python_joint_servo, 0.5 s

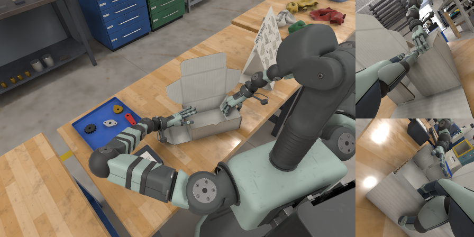R joints 130 40 33 114 9 -24 -92, 443 -112 44, 1 8 -100, 14 99 8, 34, tips 13 16 105, 18 63 105, 3 62 105, -11 59 102. L joints 103 56 49 101 -4 -37 -89, 463 116 30, -12 -54 -83, -33 81 -48, 38, tips 56 -76 71, 28 -123 78, 5 -132 82, -18 -126 77. Torso joints 617. Base. Camera -117 311 814, 62 -17 -76, -34 -94 -7
right.servo_j([2.271, 0.700, 0.573, 1.983, 0.158, -0.423, -1.614])
right.gripper.move(0.034)
right.move_thumb(0.013, 0.016, 0.105)
right.move_index(0.018, 0.063, 0.105)
right.move_middle(0.003, 0.062, 0.105)
right.move_ring(-0.011, 0.059, 0.102)
left.servo_j([1.796, 0.969, 0.855, 1.768, -0.077, -0.652, -1.546])
left.gripper.move(0.038)
left.move_thumb(0.056, -0.076, 0.071)
left.move_index(0.028, -0.123, 0.078)
left.move_middle(0.005, -0.132, 0.082)
left.move_ring(-0.018, -0.126, 0.077)
torso.move(0.617)
base.move(0.000, 0.000, 0.000)

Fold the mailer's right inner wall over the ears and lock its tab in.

right.servo_j([2.268, 0.697, 0.575, 1.977, 0.158, -0.427, -1.612])
right.gripper.move(0.032)
right.move_thumb(0.012, 0.018, 0.105)
right.move_index(0.018, 0.062, 0.106)
left.servo_j([1.787, 0.955, 0.844, 1.768, -0.047, -0.664, -1.490])
left.gripper.move(0.046)
left.move_thumb(0.059, -0.068, 0.077)
left.move_index(0.029, -0.123, 0.079)
left.move_ring(-0.021, -0.123, 0.080)
